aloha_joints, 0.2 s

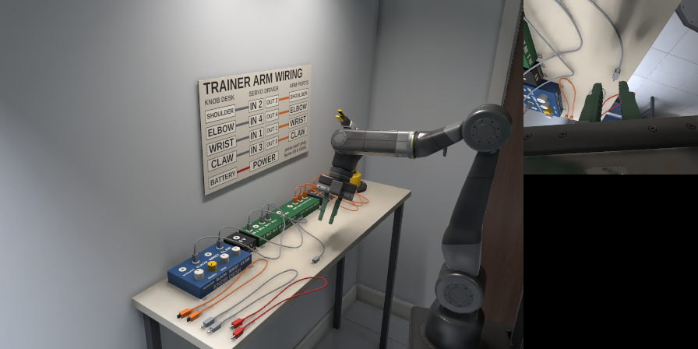R joints 11 7 88 29 80 70, 441 -27 925, 19 45 -87, -97 -3 -23, 21. Torso joints 220. Base. Camera 247 1079 1463, 32 -89 -34, -94 -33 -1
[0.198, 0.128, 1.532, 0.502, 1.395, 1.219, 0.19, 0.220, 0.000, 0.000, 0.000]

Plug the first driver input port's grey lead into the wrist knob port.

[0.206, 0.131, 1.575, 0.600, 1.392, 1.298, 0.19, 0.220, 0.000, 0.000, 0.000]
